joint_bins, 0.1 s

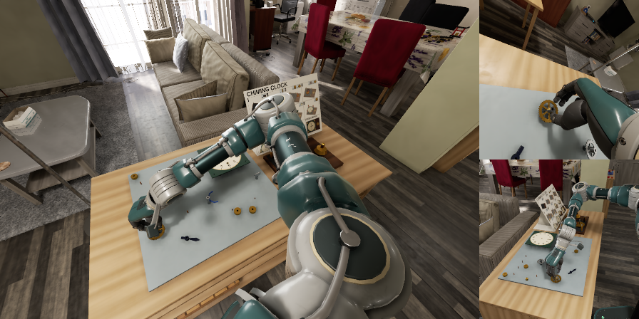R joints 80 50 -108 115 47 -39 42, 478 -63 70, -1 0 -100, 74 68 -1, 21, tips 15 29 125, 23 65 125, 6 65 126, -10 40 66, -22 39 59. Torso joints 658. Base. Head -49 47. Camera 106 -63 649, 45 -51 -73, -75 -66 0

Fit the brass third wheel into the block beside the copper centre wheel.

125 127 128 126 125 129 129 41 128 131 127 128 127 128 128 127 128 128 128 127 128 128 127 128 128 128 128 128 128
